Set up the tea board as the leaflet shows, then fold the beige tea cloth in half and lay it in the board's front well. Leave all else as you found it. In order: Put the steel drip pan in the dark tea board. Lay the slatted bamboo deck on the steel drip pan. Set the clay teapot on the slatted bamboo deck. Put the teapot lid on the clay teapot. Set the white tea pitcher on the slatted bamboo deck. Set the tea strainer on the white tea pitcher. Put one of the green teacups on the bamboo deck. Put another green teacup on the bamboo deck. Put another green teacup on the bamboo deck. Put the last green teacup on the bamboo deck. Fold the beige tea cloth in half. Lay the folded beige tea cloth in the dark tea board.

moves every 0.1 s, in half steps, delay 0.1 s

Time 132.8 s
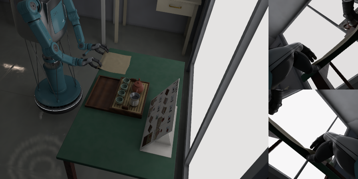C545 R451818627585550481549413489020t515529625i521565625m504563625e369762599 L461818675585550482451587510020t515472625i521437626m505438626e384767735

R496498501t500506500i500496500m500495500 L496498501t500495500i500506500m500506500
R496500501t500506500i500495500m500495500 L496498501t500495500i500506500m500506500
R496500501t500506500i500495500m500495500 L496500501t500495500i500506500m500506500
R496500501t500506500i500495500m500494500 L496500501t500495500i500506500m500506500
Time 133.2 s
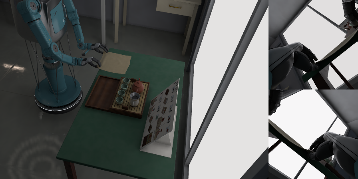C545 R450817627585550481549413489006t515537625i521559625m504556626e369762598 L460817675585550482451587510005t515466625i521445626m505446626e384767735

Rt500506500i500495500m500494500 Lt500495500i500506499m500506499
Rt500507499i500495500m500494499 Lt500494499i500507498m500505499
Rt500507499i500494500m500494499 Lt500494499
Rt500506499i500493499 Lt500494500
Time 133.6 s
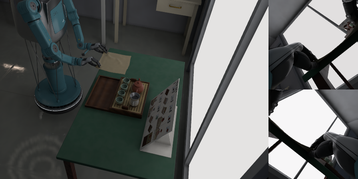C545 R450817627585550481549413489000t515539626i521555626m504551626e369762598 L460817675585550482451587510000t515463625i522449626m504451626e384767736

Rt500503499i500492498 Lt500493498
Rt500508497i500494498m500496498 Lt501487496i498509497m500505498
Rt501514495i499492497m500495497 Lt501483494i498512496m500507497
Rt501519494i499490496m501493496
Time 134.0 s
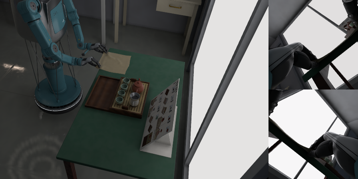C545 R450817627585550481549413489000t515538626i522552626m504550627e369762598 L460817675585550482451587510000t515462625i522450626m504452626e384767736

Rt501520494i499490496 Lt501483494
Lt501482494i498510496
hold
Ri498489496
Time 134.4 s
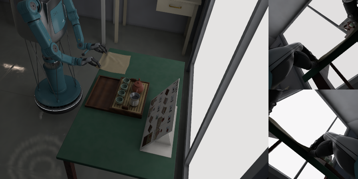C545 R450817627585550481549413489000t516539626i522553626m504551627e369762598 L460817675585550482451587510000t515462625i521451625m504453626e384767736

hold
R494498501 L496500503500500502500
R478494504501500504500e496496478 L479496506501500504500
R459490509502500508500e488494462 L459490509502500508500
R439482513503498514500e474494452 L439482511503500514500
R426478515504498518500e465494448 L426476515503500516500
